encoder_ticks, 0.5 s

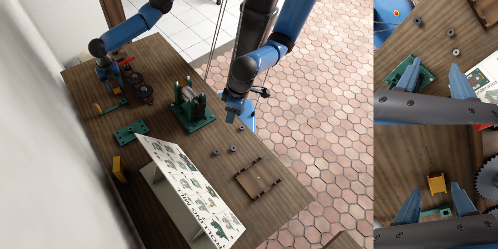R joints 16 26 55 0 -81 -82, 561 -356 58, 0 0 -100, -91 42 0, 55. L joints 0 3 112 0 -114 -70, 441 214 191, 1 0 -100, 94 34 1, 53. Torso joints 833. Base. Camera 909 389 880, -41 -34 -85, -62 78 -1
2234,2347,2669,2050,1127,1120,55,2046,2080,3319,2049,749,1254,53,833,0,0,2048

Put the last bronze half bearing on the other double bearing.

2232,2369,2566,2049,1210,1110,15,2046,2080,3319,2049,749,1254,53,833,0,0,2048
